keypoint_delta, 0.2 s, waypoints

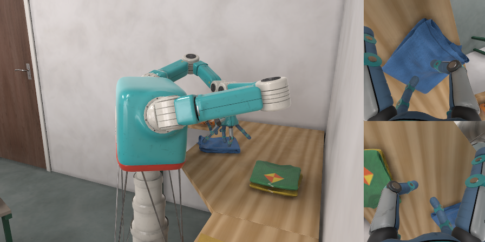R 186 425 1153, 1 100 -1, -19 1 98, 35, tips 0 -24 123, 97 0 108, 0 24 123, -96 0 108. L 173 460 1435, -4 100 1, -99 -5 10, 35, tips 0 24 123, 96 0 108, 0 -24 123, -94 0 110. Base. Camera 564, 0 28 96, 100 0 0

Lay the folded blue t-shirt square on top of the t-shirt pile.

R509499518484500493517500504t500500500i499500500m500500500r501500500 L514503519505500501496499501t500499500i500500500m500501500r497500497 B501500500
